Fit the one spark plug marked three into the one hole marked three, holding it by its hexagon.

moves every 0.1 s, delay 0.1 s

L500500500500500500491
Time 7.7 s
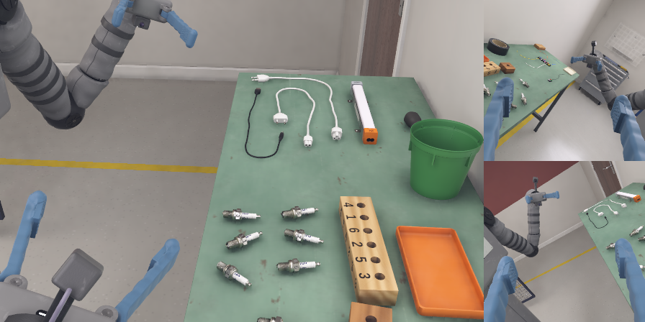C531 R465580354508507599593535490124e389618298 L462567479529507404412463471124e394629527

L504507496503499503500
L511517489509497508482
L519526484514495513500
L525530483517493516485
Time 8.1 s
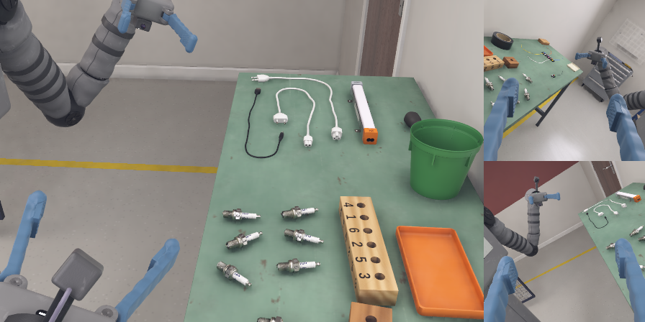C531 R465580354508507599593535490124e389618298 L465572476530517406415459466106e395627530

L527531484517493516500
L527531484517493516491e521478524
L526531483517493516500e526477521
L524530481517492516491
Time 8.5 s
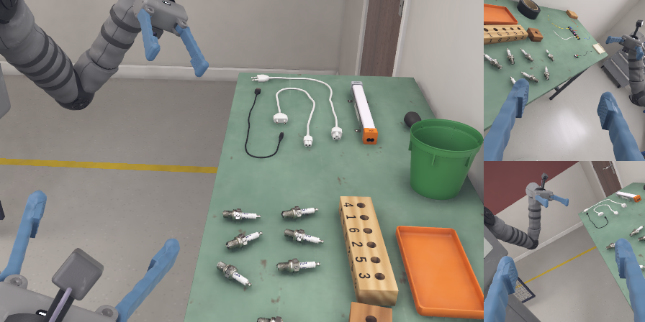C531 R465580354508507599593535490124e389618298 L474583470531541414427453451089e401620539

L521528479517492516500
L517527477517493515491
L515526477517493515500
L514526478517493515491
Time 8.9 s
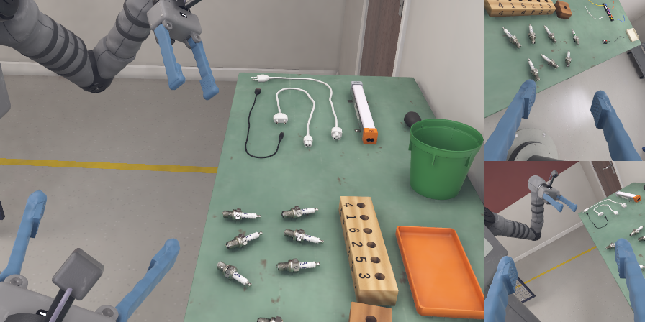C531 R465580354508507599593535490124e389618298 L480592462528563427441452436071e414610544

L516525480517493516500e551472497
L519524481517493516491e554472489
L521522481517493516500e556473483
L521522481517493515496e554473478
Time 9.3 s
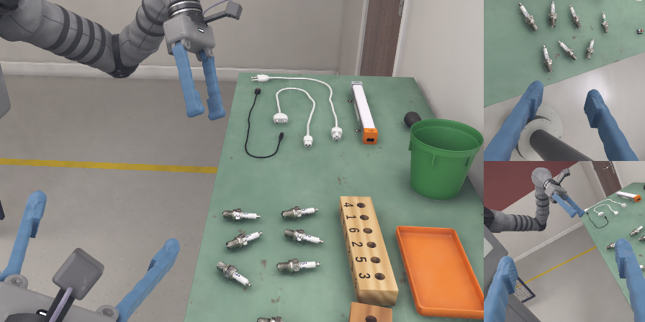C531 R465580354508507599593535490124e389618298 L486601455519581444455456422054e432600541

L520522481517493515500
L520523481517493515500e548470474
L520524481517493515500e546468472
L519526481517493515500e543466471
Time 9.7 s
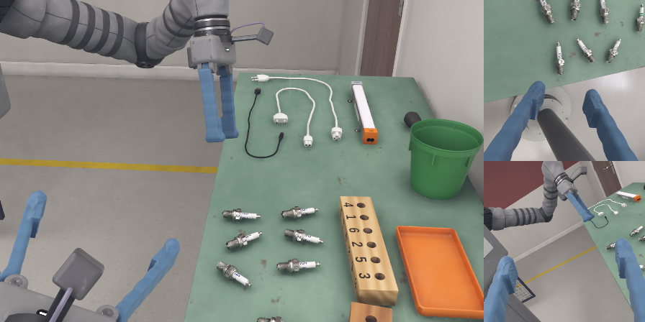C531 R465580354508507599593535490124e389618298 L493609448506593463470467411050e449590532

L518529481517494515500e540467468
L518533481517494515500e536471463
L517539481517494515500e533476458
L515545480516493515500e529483453
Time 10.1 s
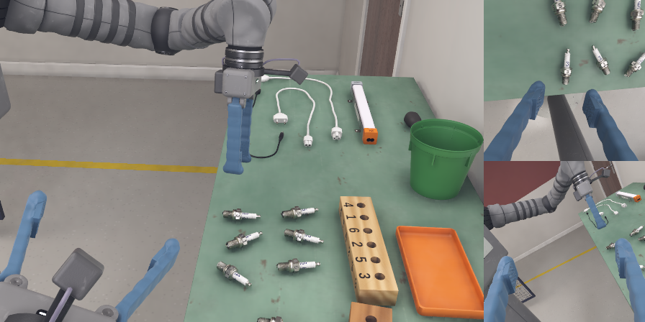C531 R465580354508507599593535490124e389618298 L500620441490598483481482404050e462580519

L511539484513494512500
L506524491
hold
hold
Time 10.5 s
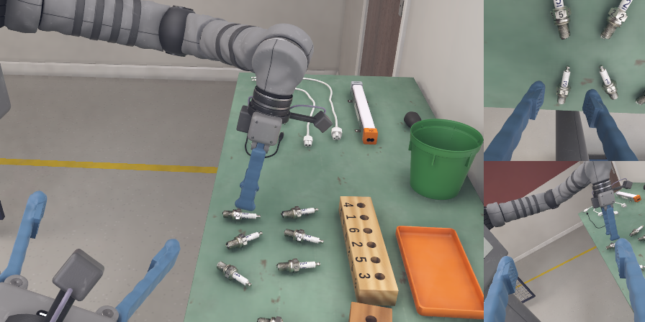C531 R465580354508507599593535490124e389618298 L502630437479598494488491401050e468577509

hold
L500501500500500499490
L498509499500500500500
L497518499500500500485
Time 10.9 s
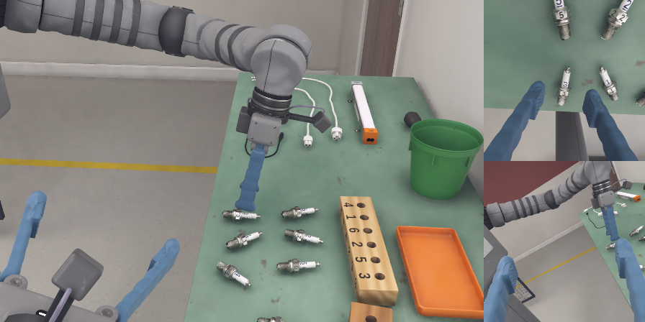C531 R465580354508507599593535490124e389618298 L502631437480598494488491401050e468578509

L496523498
L496522499500500500483
L496517499
L497513499500500500496
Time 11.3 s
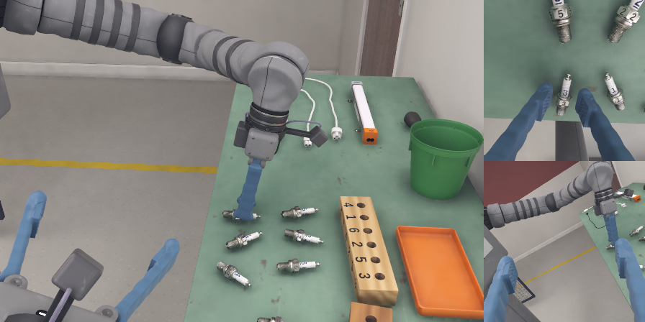C531 R465580354508507599593535490124e389618298 L501639437480598494488491401031e466582509

L498508499
hold
L500502500
hold
